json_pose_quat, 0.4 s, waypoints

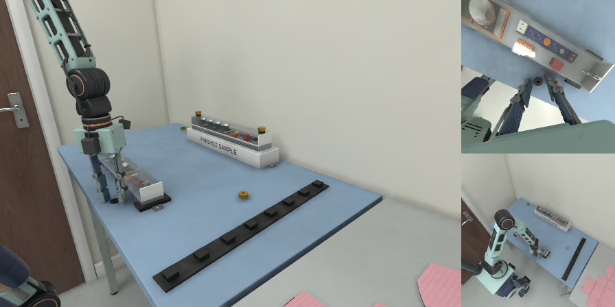R 343 -122 22, 1 0 -100, 68 -73 1, 36. Base. Camera 201 -825 355, 56 75 -34, 79 -61 -4
{"arm": {"position": [0.343, -0.122, 0.022], "rotation": [0.003, 0.930, 0.368, 0.002], "gripper": 0.036}, "base": [0.000, 0.000, 0.000]}

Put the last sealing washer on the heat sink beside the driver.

{"arm": {"position": [0.343, -0.122, 0.019], "rotation": [0.002, 0.930, 0.368, 0.002], "gripper": 0.010}}
